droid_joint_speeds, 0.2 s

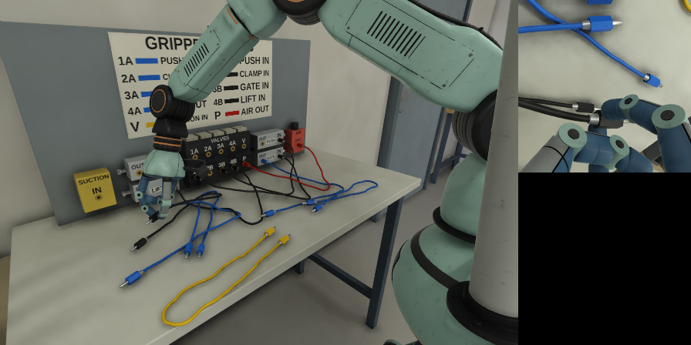R joints -30 45 80 21 47 -95, 467 380 92, -12 31 -94, -33 88 34, 20, tips 0 28 103, 10 0 141, -15 0 143. Torso joints 281. Base. Camera -102 539 413, 72 -58 -37, -63 -78 -1

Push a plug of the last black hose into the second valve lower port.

[0.14, -0.79, 1.12, 0.37, -0.79, 0.89, 0.97, 0.000, 0.000, 0.000, 0.000, 0.000, 0.000, 0.000, 0.000, 0.000, 0.000, 0.000, 0.000, 0.00]
